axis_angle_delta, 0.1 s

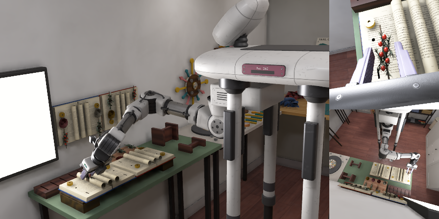R 648 382 134, 70 0 -72, 0 -100 0, 34. Base. Camera -456 1153 723, 64 -73 -25, -76 -65 -5

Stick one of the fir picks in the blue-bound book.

position: -2.5 2.5 -0.7; rotation: 0.63 0.77 -0.09 0.2; gripper: 3.2
base: 0.0 0.0 0.0
